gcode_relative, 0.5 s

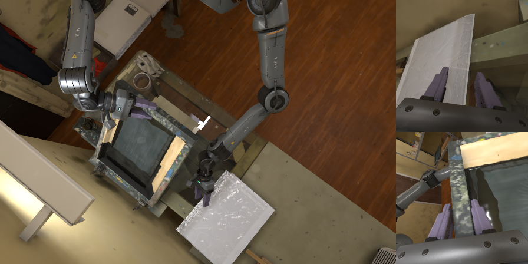R 532 141 1113, -47 74 -47, 71 0 -71, 36. L 687 491 804, 70 43 -57, -6 -76 -64, 50. Base. Camera 603 404 1967, -13 -10 -99, -61 80 0

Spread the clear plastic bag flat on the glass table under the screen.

T1 G91 G1 X0.0 Y0.0 Z0.0 A0.0 B0.0 C0.0 S0.0
T2 G91 G1 X-0.6 Y-0.7 Z0.1 A0.0 B0.0 C0.0 S0.0
